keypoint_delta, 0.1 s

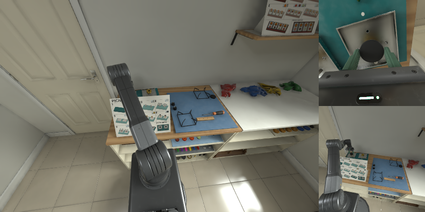R -300 659 819, 0 100 0, -100 0 -2, 59. Base. Head -6 46. Camera 759, 0 72 69, 100 0 0

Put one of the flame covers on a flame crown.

R500501500490500499510500500 B500500500
